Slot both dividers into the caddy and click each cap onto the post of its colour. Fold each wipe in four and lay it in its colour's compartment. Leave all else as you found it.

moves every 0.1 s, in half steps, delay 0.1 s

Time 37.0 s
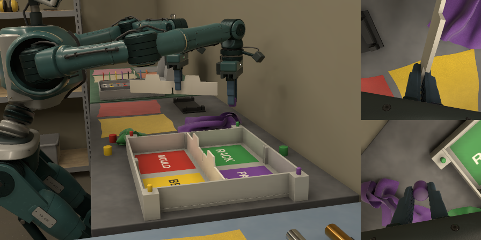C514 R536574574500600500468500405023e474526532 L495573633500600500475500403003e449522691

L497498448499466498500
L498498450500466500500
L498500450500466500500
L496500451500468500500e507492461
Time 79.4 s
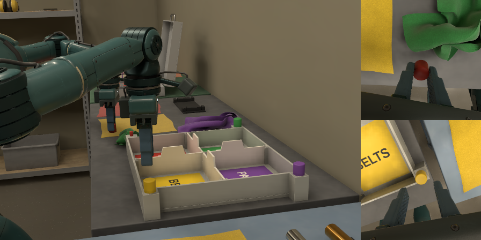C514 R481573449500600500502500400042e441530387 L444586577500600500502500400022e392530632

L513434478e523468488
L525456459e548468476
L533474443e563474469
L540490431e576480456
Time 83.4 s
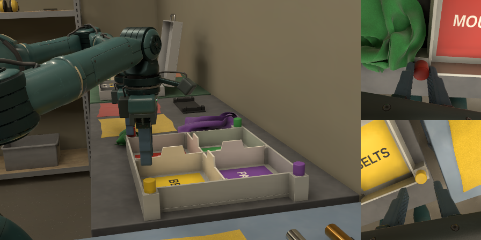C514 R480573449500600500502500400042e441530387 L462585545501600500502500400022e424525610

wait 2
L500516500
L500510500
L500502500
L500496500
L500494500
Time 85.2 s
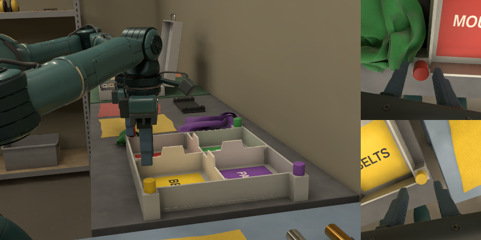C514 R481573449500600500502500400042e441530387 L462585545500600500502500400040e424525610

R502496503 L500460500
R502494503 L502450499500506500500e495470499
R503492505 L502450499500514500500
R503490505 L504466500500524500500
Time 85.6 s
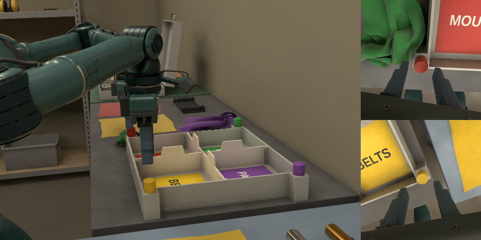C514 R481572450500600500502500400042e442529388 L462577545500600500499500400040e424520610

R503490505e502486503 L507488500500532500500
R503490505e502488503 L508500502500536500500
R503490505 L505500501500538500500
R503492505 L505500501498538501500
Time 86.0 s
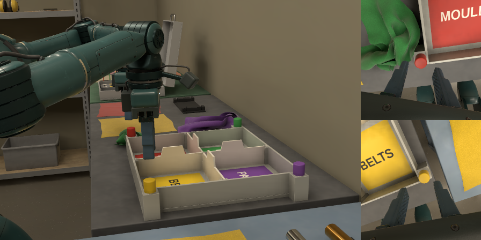C514 R482570451500600500502500400042e442527389 L463574545500600500475500403040e424521610

R503492505 L508500502498536501500
R503490505 L508502502500536500500
R503490505 L505502501500538500503
R503490505 L505500501500538500500
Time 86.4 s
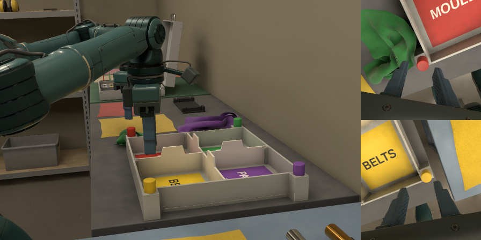C514 R482568452500600500502500400042e444527390 L465574545500600500449500414040e425522609

R504490507 L508500502500536500500e502496496
R506490506 L507500500500536500500
R505492504 L507500500500538500500
R503492505 L507500500500538500500
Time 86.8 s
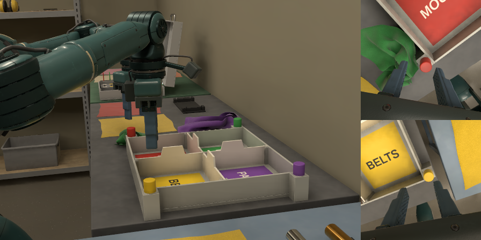C514 R483566453500600500502500400042e445526392 L466574546500600500427500432043e425522609

R503490505 L507500500500538500500
R503490505 L505500501500536500500
R503492505 L505500501500536500500
R503492505 L505500501500538500500
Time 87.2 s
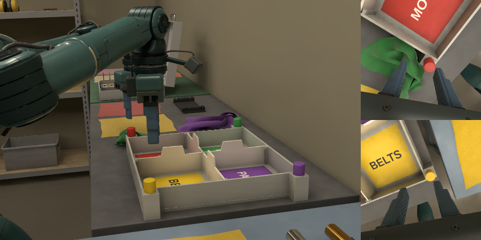C514 R484563454500600500502500400042e446525393 L468574546500600500411500455043e426524608

R503492505 L507500500500536500500
R502492503 L505500501500528500500
R502494503 L504500502499520498500
L503500501499512498500e498494501
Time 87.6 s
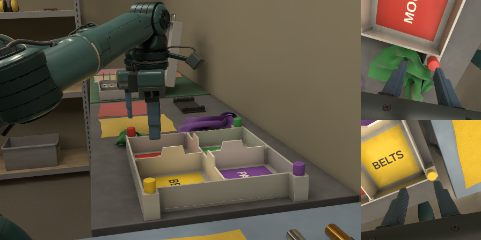C514 R485562455500600500501500400042e447524394 L469574546500600500403500477043e426525608

L502500499500504500500
hold
hold
hold
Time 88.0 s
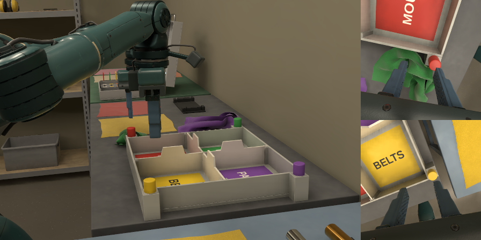C514 R485562455500600500502500400042e447524394 L469574546500600500402500481043e426524608

B501501500
B501504500
B500508500
B500511500
L498500501 B501514500
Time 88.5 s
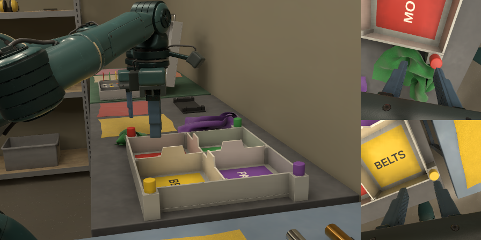C514 R485562458500600500502500400042e446524397 L469574548500600500402500481043e426524611

B501517500
B501520500
B501523499
B502525499
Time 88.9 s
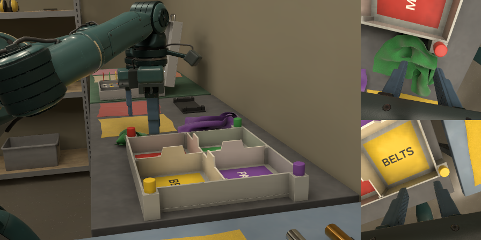C514 R483562465500600500502500400042e445524405 L468574556500600500402500481043e425524619

B502527500
B501530500
R500500500 B501532500
B502533499
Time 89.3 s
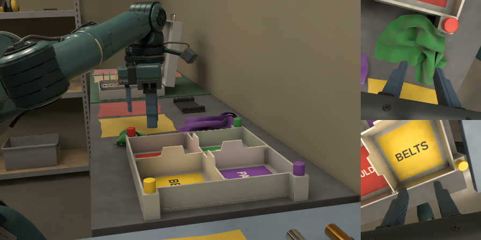C514 R482562477500600500501500400042e443524418 L466574568500600500402500481043e423524632

B502535499
B502537500
B502538500
B502538499
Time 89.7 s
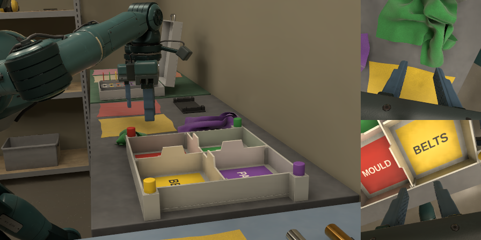C514 R479562493500600500501500400042e441524433 L464574583500600500402500481043e421524648

B502538499
B502539500
B502539500
B502539499
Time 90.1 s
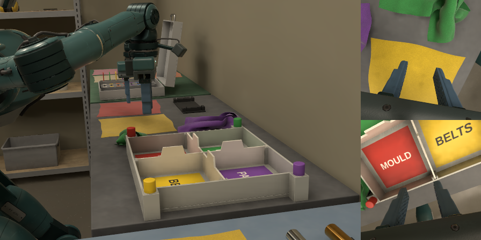C514 R477562509500600500501500400042e438524450 L461574600500600500402500481043e418524664

B502539499
B502538500
B502537500
B502536500
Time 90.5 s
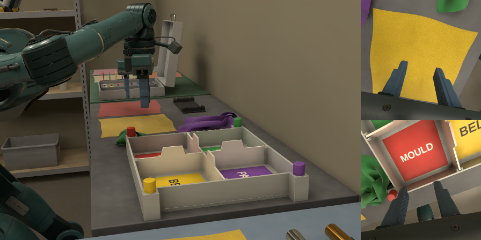C514 R474562526500600500501500400042e435524466 L459574617500600500402500481043e416524681

B502535499
B502533499
B502530500
B502528500
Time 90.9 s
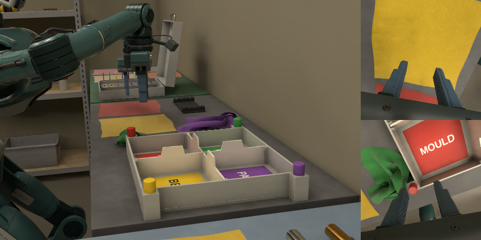C514 R472562540500600500501500400042e433524481 L457574631500600500402500481043e414524695

B501526500
B501524499
B501521500
B501518500
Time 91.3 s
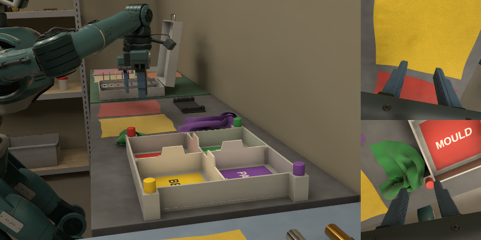C514 R470562551500600500501500400042e432524491 L455574642500600500402500482043e413524705

B501515500
B501513500
B500510500
B500506500
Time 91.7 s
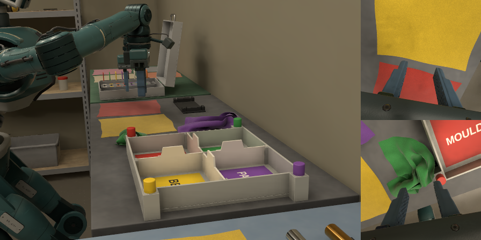C514 R470562558500600500501500400042e431524497 L455574648500600500402500481043e412524711

hold
hold
hold
hold
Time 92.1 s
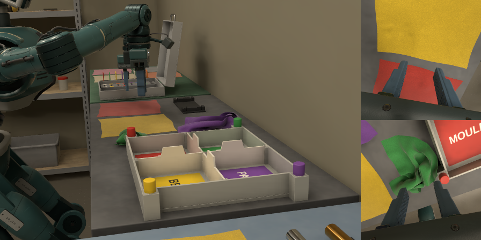C514 R470562558500600500501500400042e431524497 L454574649500600500402500481043e412524712

hold
R499500503
R498502508503502501500
R494502520509504504500
R489504532515506505500
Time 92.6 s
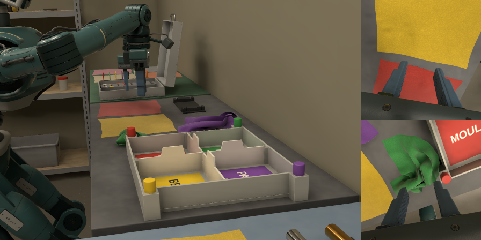C514 R469562561499600503499503400042e431524497 L454574649500600500402500481043e412524712

R486504543519510507500
R482502555523514512500e507502508
R476500568528518516500e507500508
R469496577531522521500e507500508
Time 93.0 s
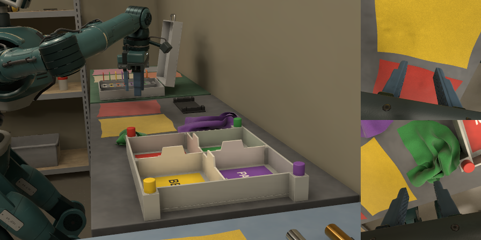C514 R465562572492598520488519403042e432525499 L454574649500600500402500481043e412524712

R464490587535526528500e506502506
R460480596539530533500e510510508
R458470600541534541500e511512510
R457458603542540550500e509506511
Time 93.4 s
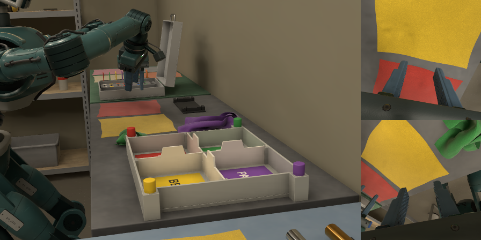C514 R455557595475581553455539420042e435526501 L454574649500600500402500481043e412523712

R459446602541542560500e512512512
R462432600540546570500e513516513
R471422595536548579500e512514512
R484416589533548590500e513510518
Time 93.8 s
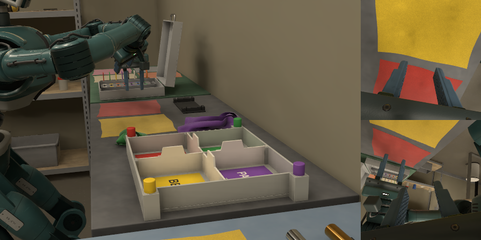C514 R449545614465551579419526448042e437529504 L454574649500600500402500482043e412523712

R500410582531548598500
R519414570527548607500
R539420561524546617500
R556436550520544626500e513516518 Le500498500
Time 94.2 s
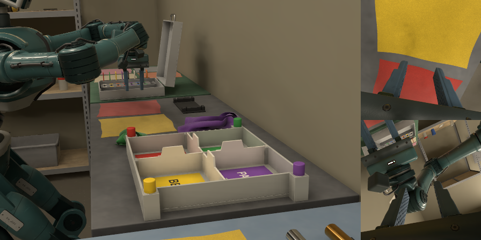C514 R452527630475507597410460480042e440532508 L454574649500600500402500481043e412524712

R571456541518542630500
R582484532512540633500
R587514524511538638500
R585542517509538635500
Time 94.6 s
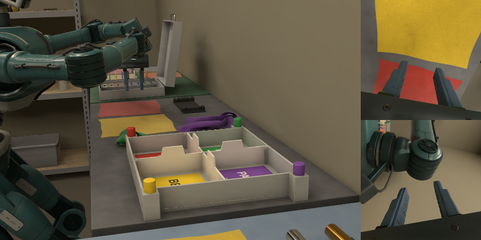C514 R471524638515490598493401491042e443535512 L454574649500600500402500482043e412523712

R578566509505540628500
R568584501497544614500e511512522
R558592491487544594500e510508520
R547594481476542573500e510496520
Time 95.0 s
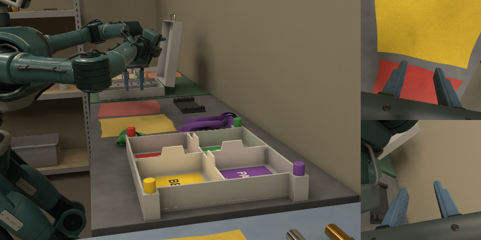C514 R484539638542514590558420485042e445538516 L454574649500600500402500482043e412523712

R535590472466538556500e510484517
R520582464459530544500e509478518 Le500506500
R506574456453522538500e509476518 Le500504500
R492566451451516534500e507472519
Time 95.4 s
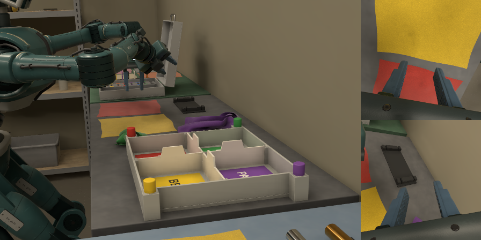C514 R488557630549554568580441489042e447535520 L454574649500600500402500481043e412524712

R476562449451512534500e507476519
R465552446452508533500e506480517
R458540446456502531500e504480514
R452532447458500530500
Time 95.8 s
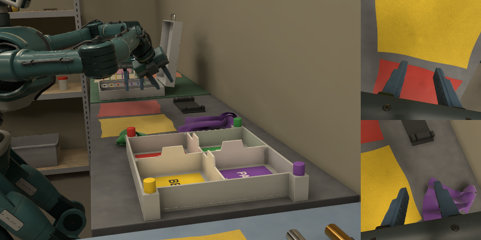C514 R481569619535584541592461501042e448530523 L454574649500600500402500481043e412524712

R451522450462498530500
R452512455465494528500
R455506457468492524500
R458502462471494522500
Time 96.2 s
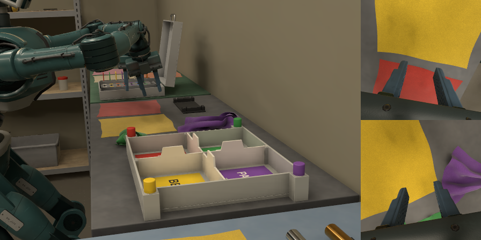C514 R471572608516597518598482512042e448526526 L454574649500600500402500481043e412524712

R463498466476494519500
R469496472482494516500
R475496478485494514500
R482496483488496512500
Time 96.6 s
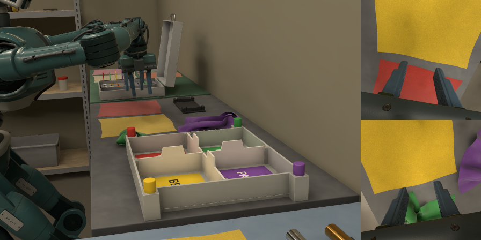C514 R464571602503600503598496518042e449524527 L454574649500600500402500481043e412524712

R488496488492498507500
hold
hold
hold
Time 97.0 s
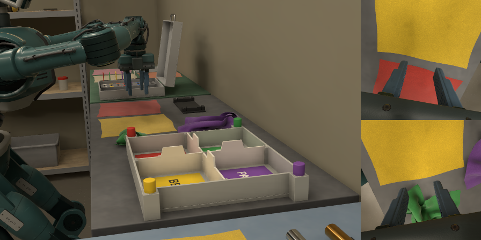C514 R463570601500600500598500519042e449524528 L454574649500600500402500481043e412524712

R500514500 L499512498
R497530499 L495524496
R497548499 L492540495
R495560499500500500503e501522495 L491550494
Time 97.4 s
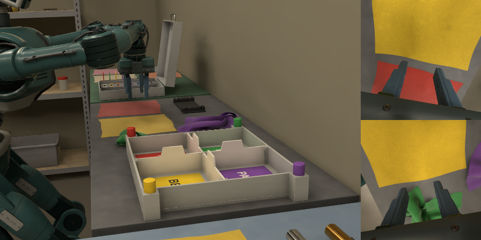C514 R462576601500600500598500519042e449527527 L454579649500600500402500482043e413526712

R496566500 L491554494500498500500
R496566500 L491556494
R497564499 L494556494
R497562499 L496554498e503522498
